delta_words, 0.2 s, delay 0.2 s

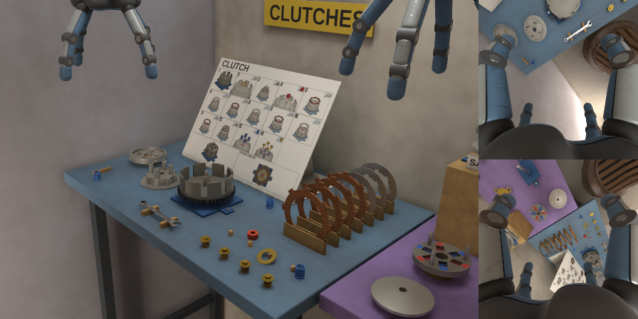R 257 126 660, 0 100 0, -82 0 57, 195, tips 0 -110 179, 109 0 179, 0 109 179, -109 0 179. L -257 173 963, 0 100 0, 82 0 -57, 195, tips 0 110 179, 110 0 179, 0 -110 179, -110 0 179. Base. Camera 1307, 0 36 93, 100 -1 0

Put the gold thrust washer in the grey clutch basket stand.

R near 1 tipaway 0 L near 1 tipaway 0 B547471532
